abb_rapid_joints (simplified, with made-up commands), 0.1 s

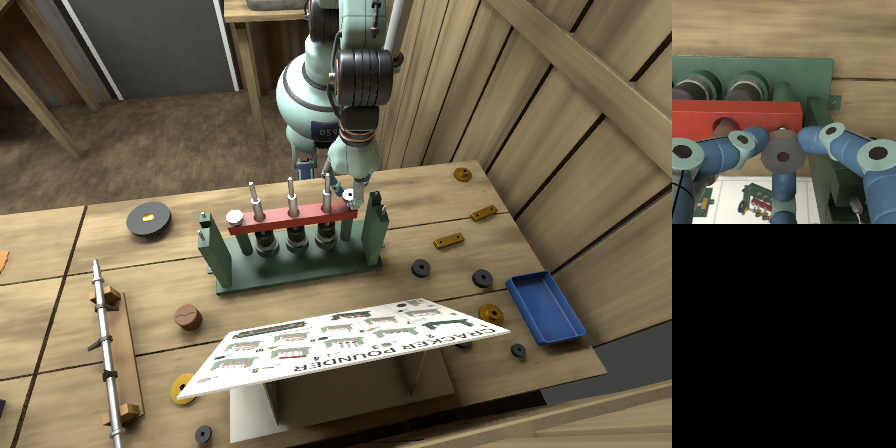R joints 6 18 101 2 51 -69, 464 -47 179, 1 1 -100, 47 88 1, 24, tips 0 -20 146, 17 10 146, -18 10 146. Torso joints 238. Base. Camera 872 -172 685, -55 13 -82, 18 98 4
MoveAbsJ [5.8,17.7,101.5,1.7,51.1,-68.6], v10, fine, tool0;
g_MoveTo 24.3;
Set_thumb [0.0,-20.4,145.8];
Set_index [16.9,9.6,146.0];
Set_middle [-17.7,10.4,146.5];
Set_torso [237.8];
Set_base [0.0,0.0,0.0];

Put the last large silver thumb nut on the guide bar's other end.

MoveAbsJ [5.7,18.0,102.1,1.4,49.9,-68.3], v30, fine, tool0;
g_MoveTo 9.5;
Set_thumb [0.0,-6.0,138.9];
Set_index [-2.8,1.1,135.0];
Set_middle [2.7,-2.3,134.4];
Set_base [-0.1,-0.1,0.0];
